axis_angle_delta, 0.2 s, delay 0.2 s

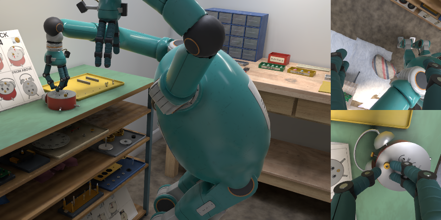R 571 -81 77, 0 -1 -100, -96 29 0, 14, tips 0 -17 145, 12 15 146, -12 14 146. L 248 362 328, 0 0 -100, 0 -100 0, 126, tips 0 75 145, 12 -74 147, -12 -74 147. Base. Camera 14 1334 559, 8 -93 -36, -99 -11 6

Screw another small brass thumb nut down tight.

right position: 0.0 0.0 -0.6; rotation: -0.23 0.37 -0.90 0.1; gripper: 1.3; thumb: 0.0 0.0 0.0; index: 0.0 0.0 0.0; middle: 0.0 0.0 0.0
left position: 0.0 0.0 0.0
base: 0.0 0.0 0.0
